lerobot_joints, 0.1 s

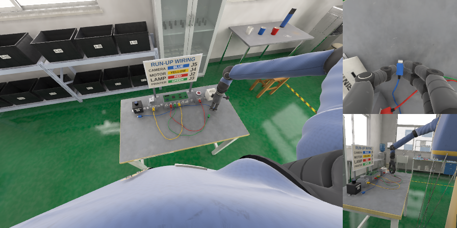R joints 87 53 -123 97 -56 -6 -26, 693 -436 38, -1 0 -100, -93 36 1, 13, tips 0 -19 177, 15 18 178, -15 17 178. Torso joints 878. Camera 126 -15 880, 53 -4 -85, -9 -100 0
{"j1.pos": 87.0, "j2.pos": 53.1, "j3.pos": -122.7, "j4.pos": 97.0, "j5.pos": -55.7, "j6.pos": -5.8, "j7.pos": -26.2, "grip.pos": 9, "thumb_x.pos": 0.0, "thumb_y.pos": -18.6, "thumb_z.pos": 176.8, "index_x.pos": 15.2, "index_y.pos": 17.7, "index_z.pos": 178.3, "middle_x.pos": -15.2, "middle_y.pos": 16.9, "middle_z.pos": 178.4, "t1.pos": 878.4}

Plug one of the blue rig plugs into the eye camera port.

{"j1.pos": 86.7, "j2.pos": 53.0, "j3.pos": -123.2, "j4.pos": 95.3, "j5.pos": -54.8, "j6.pos": -5.1, "j7.pos": -30.6, "grip.pos": 0, "thumb_x.pos": 0.0, "thumb_y.pos": -8.9, "thumb_z.pos": 173.6, "index_x.pos": 15.2, "index_y.pos": 9.9, "index_z.pos": 175.1, "middle_x.pos": -15.2, "middle_y.pos": 9.5, "middle_z.pos": 176.0, "t1.pos": 878.3}
